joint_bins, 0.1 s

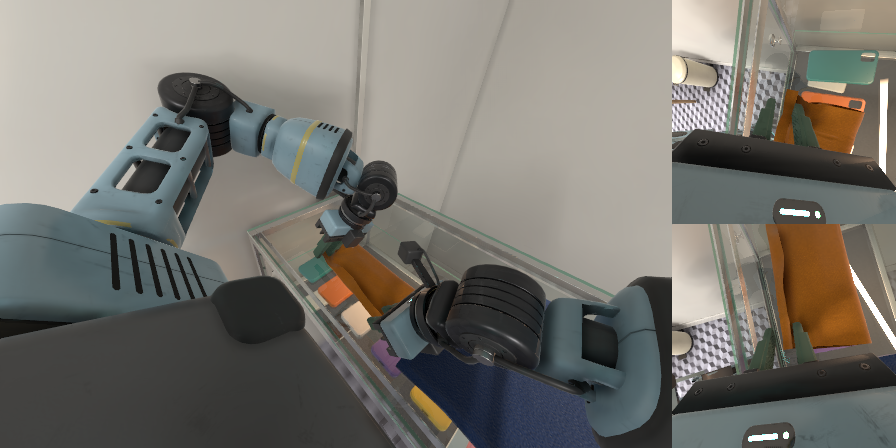R joints 125 3 -99 106 -97 46 22, 366 181 21, 5 57 -82, 100 -6 1, 26. L joints -28 128 45 115 -76 98 134, 390 377 22, -31 39 -87, 93 -5 -36, 25. Torso joints 415. Base. Camera 165 66 386, 52 62 -60, 77 -64 0

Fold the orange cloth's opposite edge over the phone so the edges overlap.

128 128 128 128 128 128 128 59 128 128 128 128 128 128 128 60 128 128 128 128
